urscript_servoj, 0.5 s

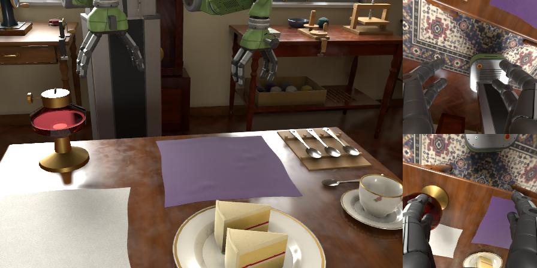R joints -1 -44 89 70 114 155 25, 401 -192 962, 0 1 -100, 0 100 1, 126, tips 18 -74 147, 18 74 147, -18 74 147, -18 -74 147. L joints 6 -35 78 63 50 -135 134, 428 235 892, -1 0 -100, 0 -100 0, 86, tips 18 54 147, 18 -48 147, -18 -48 147, -18 48 147. Torso joints 742. Base. Camera 1358 -449 1247, -79 43 -43, 47 88 3
servoj([-0.0118, -0.7613, 1.5527, 1.2216, 1.9949, 2.7062, 0.4306]) # right
rq_move(0) # right
set_thumb([0.018, -0.074, 0.147]) # right
set_index([0.018, 0.074, 0.147]) # right
set_middle([-0.018, 0.074, 0.147]) # right
set_ring([-0.018, -0.074, 0.147]) # right
servoj([0.1077, -0.6024, 1.3597, 1.0936, 0.8814, -2.3585, 2.3437]) # left
rq_move(82) # left
set_thumb([0.018, 0.054, 0.147]) # left
set_index([0.018, -0.048, 0.147]) # left
set_middle([-0.018, -0.048, 0.147]) # left
set_ring([-0.018, 0.048, 0.147]) # left
set_torso([0.742])
set_base([0.000, 0.000, 0.0000])

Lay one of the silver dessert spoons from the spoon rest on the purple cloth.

servoj([0.0033, -0.7472, 1.5332, 1.2272, 1.9916, 2.7017, 0.4175]) # right
servoj([0.1098, -0.6149, 1.3564, 1.0981, 0.8605, -2.3293, 2.3213]) # left
rq_move(136) # left
set_thumb([0.018, 0.037, 0.147]) # left
set_index([0.018, -0.036, 0.147]) # left
set_middle([-0.018, -0.036, 0.147]) # left
set_ring([-0.018, 0.036, 0.147]) # left
